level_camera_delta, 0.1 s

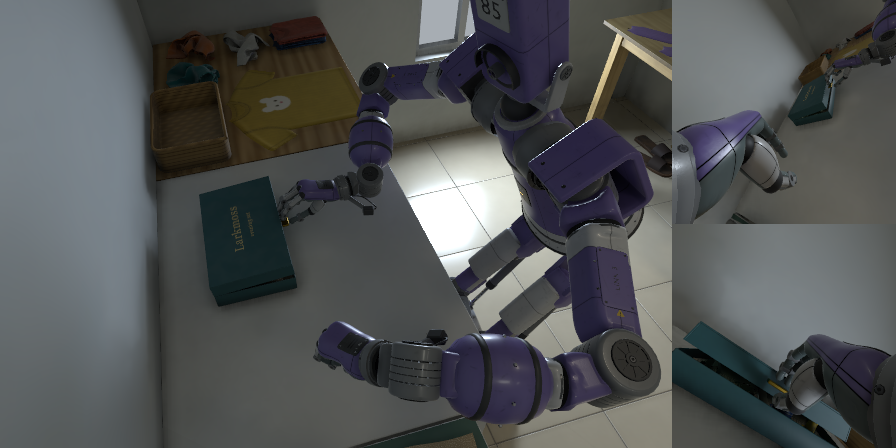R -160 893 886, -73 65 -21, -62 -76 -17, 19, tips 15 30 125, 24 64 125, 6 63 125, -10 40 66. L -32 783 432, -20 97 17, 75 26 -61, 13, tips 15 -27 124, 15 -67 126, 6 -44 74, -10 -40 66. Base. Camera 971, -3 72 69, 100 5 0

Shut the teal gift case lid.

R501507501501500499502t500500500i500502501m500500500r500501499 L500500500500500500501t500500499i500499500m500500499r500501500 B500500500
